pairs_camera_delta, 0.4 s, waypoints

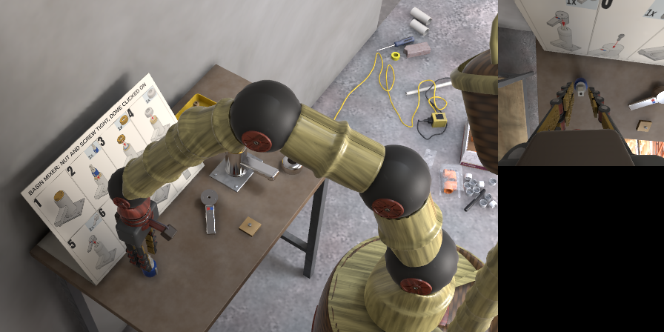R -233 203 1596, 0 58 81, 43 -74 52, 32. Base. Camera 1493, 0 -58 -81

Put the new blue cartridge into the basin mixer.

position x=+0 y=+5 z=+6 rotation rx=+0.0 ry=-0.1 rz=+0.1 grip=-32 | base forward=+0 left=+0 turn_left=+0.0
